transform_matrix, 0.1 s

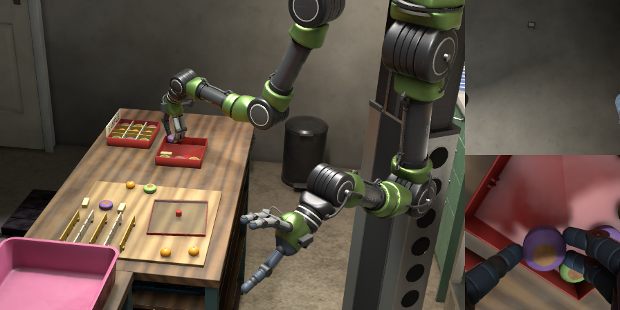R 342 -703 73, 1 1 -100, -28 96 1, 33, tips 0 -25 145, 12 26 146, -12 25 147. L 531 383 334, 94 34 0, 0 0 -100, 126, tips 0 75 145, 12 -74 147, -12 -74 147. Base. Camera 946 1251 1023, -35 -82 -45, -92 38 3
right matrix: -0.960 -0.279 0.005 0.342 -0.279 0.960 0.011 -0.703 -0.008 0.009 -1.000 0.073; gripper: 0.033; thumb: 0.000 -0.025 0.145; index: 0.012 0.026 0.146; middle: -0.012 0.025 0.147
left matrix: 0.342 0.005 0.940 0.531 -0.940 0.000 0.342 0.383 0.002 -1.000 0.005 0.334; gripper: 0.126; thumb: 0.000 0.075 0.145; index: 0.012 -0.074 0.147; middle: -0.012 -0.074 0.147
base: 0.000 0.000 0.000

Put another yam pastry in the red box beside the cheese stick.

right matrix: -0.958 -0.287 0.005 0.328 -0.287 0.958 0.003 -0.731 -0.006 0.002 -1.000 0.065; gripper: 0.019; thumb: 0.000 -0.023 0.144; index: 0.012 0.024 0.146; middle: -0.012 0.023 0.146
left matrix: 0.343 0.005 0.939 0.531 -0.939 0.000 0.343 0.383 0.002 -1.000 0.004 0.334
